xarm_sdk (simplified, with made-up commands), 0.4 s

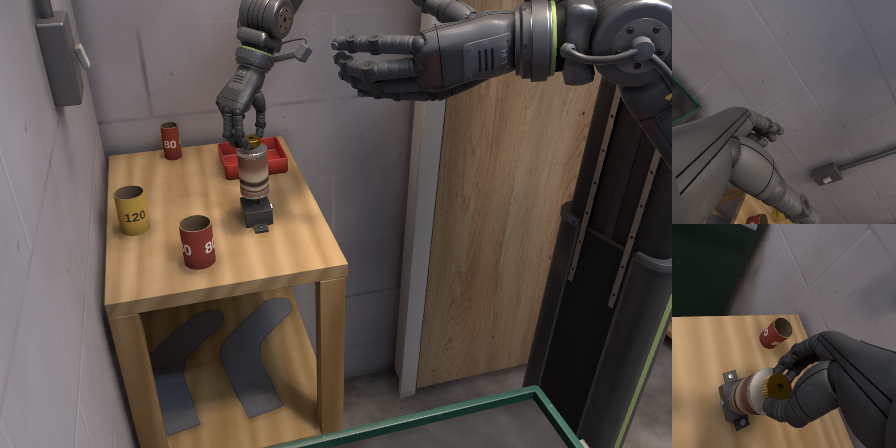R 414 -395 1021, -15 -6 -99, 92 35 -16, 25, tips 14 21 104, 21 58 105, 5 58 105, -8 33 51, -18 33 46. L 478 57 1325, 17 -99 2, -95 -16 28, 81, tips 13 10 103, 18 -89 104, 3 -89 105, -11 -90 102, -24 -88 86. Base. Camera 811 508 1474, -45 -71 -54, -85 53 0
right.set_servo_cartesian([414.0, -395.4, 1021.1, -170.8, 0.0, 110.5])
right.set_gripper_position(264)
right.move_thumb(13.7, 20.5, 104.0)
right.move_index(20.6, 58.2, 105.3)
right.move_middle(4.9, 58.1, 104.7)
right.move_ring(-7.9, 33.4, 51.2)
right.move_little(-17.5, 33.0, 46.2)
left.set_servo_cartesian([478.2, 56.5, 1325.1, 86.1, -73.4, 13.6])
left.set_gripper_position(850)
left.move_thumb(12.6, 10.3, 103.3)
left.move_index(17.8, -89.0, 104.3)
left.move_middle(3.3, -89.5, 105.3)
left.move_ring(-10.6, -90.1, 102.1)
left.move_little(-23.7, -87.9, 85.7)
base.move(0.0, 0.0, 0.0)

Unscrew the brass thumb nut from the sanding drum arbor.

right.set_servo_cartesian([414.9, -394.5, 1021.7, -171.6, -0.2, 160.7])
right.set_gripper_position(105)
right.move_thumb(13.7, 36.0, 99.3)
right.move_index(19.0, 47.4, 102.7)
right.move_middle(4.9, 49.2, 102.0)
right.move_ring(-7.9, 33.4, 49.6)
right.move_little(-17.5, 33.0, 44.5)
left.set_servo_cartesian([477.5, 56.7, 1325.4, 85.9, -73.5, 13.8])
base.move(-0.1, 0.0, 0.0)
